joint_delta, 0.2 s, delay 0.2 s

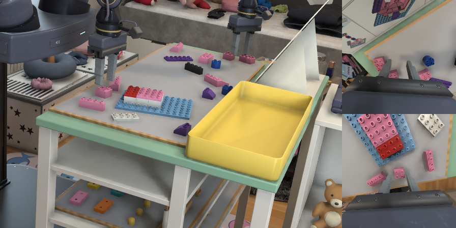R joints -30 44 -28 122 -4 20 20, 373 -170 58, 0 0 -100, -13 -99 0, 42. L joints 25 59 9 57 -30 61 -42, 595 390 59, 0 0 -100, -57 -82 0, 42. Torso joints 534. Base. Camera 1007 -1461 545, -30 88 -37, 92 36 12

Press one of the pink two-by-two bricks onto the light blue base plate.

R501500500500500500500500 L531553480351538566551500 B500500500
